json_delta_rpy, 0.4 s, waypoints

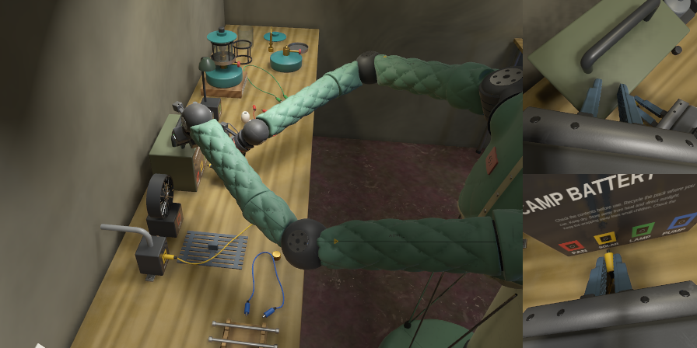R 913 -353 58, 71 1 -71, 2 -100 0, 12. L 988 -309 174, 34 -48 -81, -81 -58 0, 25. Base. Camera 604 817 1037, 9 -75 -65, -99 -12 0

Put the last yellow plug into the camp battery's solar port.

{"right": {"position": {"x": 3.7, "y": -0.4, "z": -3.1}, "rotation": {"roll": -0.1, "pitch": -0.1, "yaw": 0.1}, "grip": 0.00}, "left": {"position": {"x": 0.1, "y": -0.6, "z": -16.7}, "rotation": {"roll": 0.8, "pitch": 0.5, "yaw": 0.0}}, "base": {"forward": -0.1, "left": 0.2, "turn_left": 0.0}}
